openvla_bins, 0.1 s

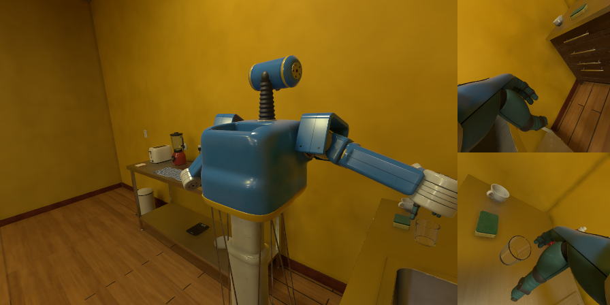R 819 263 899, 5 97 22, 98 -9 16, 96, tips 15 -12 123, 21 105 124, 4 106 125. L 219 266 1384, 21 94 28, -89 30 -33, 40, tips 15 -19 125, 21 -74 125, 4 -74 126. Base. Camera 656, -6 -97 -22

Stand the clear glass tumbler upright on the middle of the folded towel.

137 132 135 128 128 128 255 128 128 128 128 128 128 128 128 128 128 128 128 128 128 128 108 128 128 128 128 128 128 128 128 128 128 128 128
